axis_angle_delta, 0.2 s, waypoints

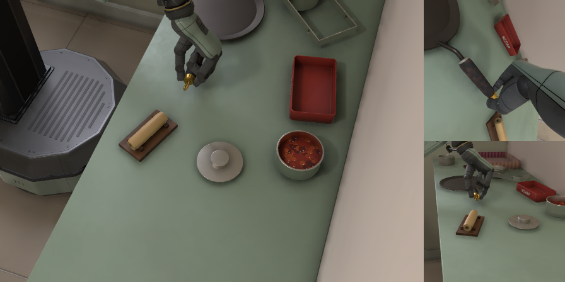R 661 -183 52, -16 -44 -88, 97 10 -23, 8, tips 20 36 148, 21 74 150, 9 53 77, -13 50 69. Camera 1010 -949 1122, -19 49 -85, 93 36 0

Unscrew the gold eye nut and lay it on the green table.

position: -0.1 -0.1 -0.1; rotation: 0.11 -0.99 0.00 13.7; gripper: 0.0; thumb: 0.1 1.4 -0.4; index: 0.2 -1.4 -0.4; middle: 0.0 0.1 -0.1; ring: 0.0 0.0 -0.1
